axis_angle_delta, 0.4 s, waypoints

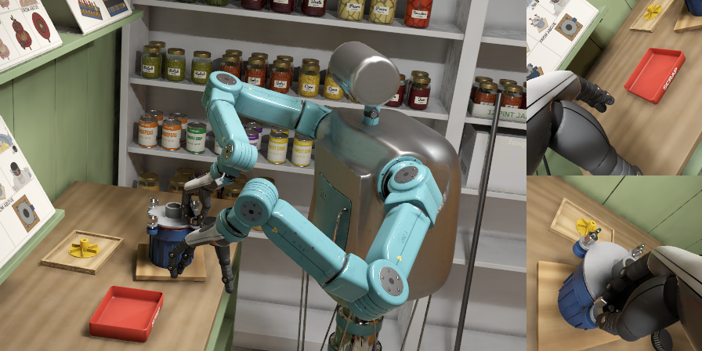R 441 -126 1025, 0 0 -100, 61 -79 0, 9, tips 15 35 124, 24 59 125, 7 58 125. L 528 291 1090, 0 0 -100, -71 71 0, 96, tips 15 12 123, 21 -106 124, 4 -106 125. Base. Camera 861 1459 1760, -33 -88 -35, -94 31 9

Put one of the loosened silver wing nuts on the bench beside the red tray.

right position: 0.1 0.0 0.2; rotation: 0.00 0.01 1.00 39.9; gripper: 0.0; thumb: 0.2 1.3 -0.4; index: -0.1 -0.7 -0.3; middle: 0.0 -0.4 -0.2
left position: 0.0 0.0 0.1; rotation: -0.15 0.92 -0.36 0.1
base: 0.0 0.0 0.0
